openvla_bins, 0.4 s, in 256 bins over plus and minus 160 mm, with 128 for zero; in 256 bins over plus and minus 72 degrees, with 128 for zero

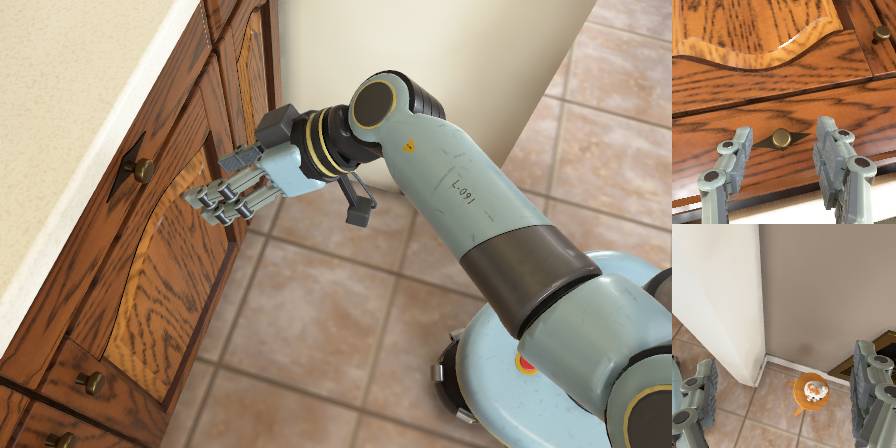R 556 -638 790, -79 22 57, -2 -94 33, 104. L -130 -43 651, -79 21 57, -27 72 -63, 56. Camera 1373, 5 -44 -90

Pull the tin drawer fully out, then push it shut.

128 128 128 128 128 128 255 142 130 125 128 128 128 136
